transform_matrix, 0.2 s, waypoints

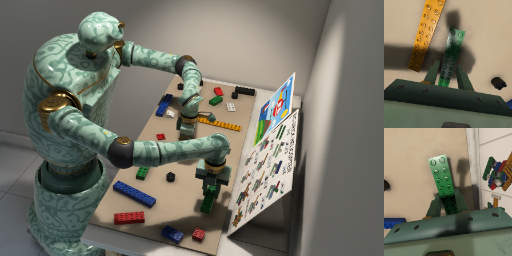R 668 -233 48, 1 0 -100, 100 -4 1, 30. L 527 -8 46, 1 1 -100, 7 -100 -1, 40. Base. Camera 776 -1247 1084, -15 78 -60, 97 24 7
right matrix: 0.043 0.999 0.007 0.668 0.999 -0.043 -0.002 -0.233 -0.001 0.007 -1.000 0.048; gripper: 0.030
left matrix: 0.998 0.068 0.010 0.527 0.068 -0.998 0.006 -0.008 0.010 -0.005 -1.000 0.046; gripper: 0.040
base: 0.000 0.000 0.000

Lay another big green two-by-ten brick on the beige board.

right matrix: 0.283 0.959 0.006 0.645 0.959 -0.283 -0.003 -0.211 -0.001 0.006 -1.000 0.076; gripper: 0.000
left matrix: 0.989 0.146 0.008 0.528 0.146 -0.989 0.007 0.011 0.009 -0.005 -1.000 0.064; gripper: 0.043
